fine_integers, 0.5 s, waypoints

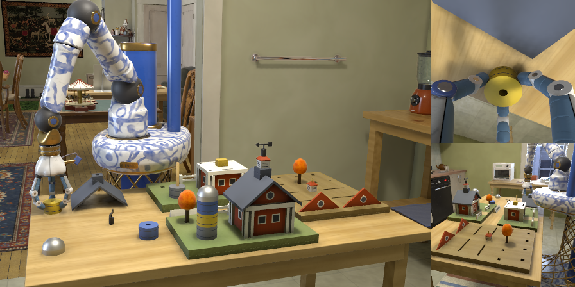R 393 -159 8, 0 0 -100, 94 33 0, 47, tips 0 -31 147, 28 16 147, -27 16 147. Base. Camera 1735 367 488, -98 -3 -21, -4 100 2
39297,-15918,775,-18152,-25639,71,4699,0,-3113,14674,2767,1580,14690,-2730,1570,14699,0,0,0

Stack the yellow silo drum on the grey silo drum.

39306,-15920,717,-18151,-25639,72,2801,0,352,12853,-1297,-766,11736,1465,-792,11656,9,-9,0
